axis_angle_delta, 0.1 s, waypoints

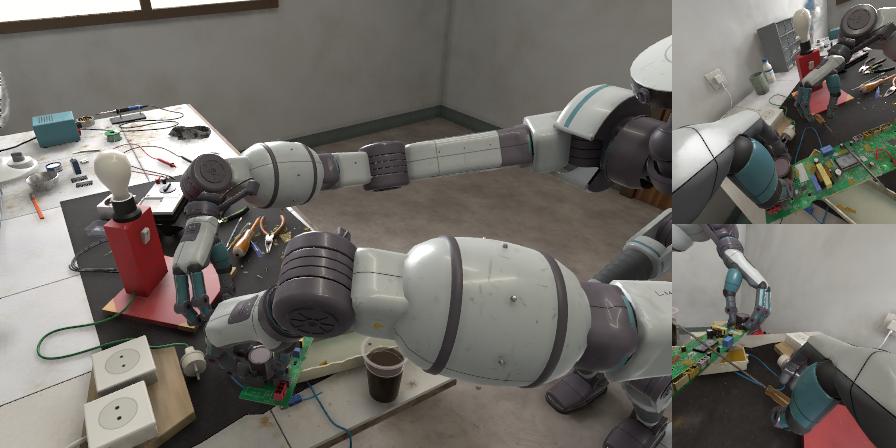R 1046 -275 37, -7 40 -92, 76 62 21, 40, tips 21 28 153, 30 88 154, 6 89 155. L 1040 -70 95, -17 -15 -97, -74 68 2, 25, tips 20 -33 153, 31 -78 154, 5 -79 154. Camera 1165 380 603, -41 -74 -53, -86 50 -2

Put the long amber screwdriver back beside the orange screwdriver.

right position: -0.1 0.3 -0.8; rotation: 0.56 -0.67 -0.48 0.1; gripper: 4.0; thumb: 0.0 -0.1 0.0; index: 0.0 0.0 0.0; middle: 0.0 -0.1 0.0
left position: 0.0 0.1 0.0; rotation: -0.82 0.51 -0.26 1.0; gripper: 1.0; thumb: 0.4 -3.1 -1.0; index: -0.1 1.9 -0.7; middle: 0.1 1.2 -0.5
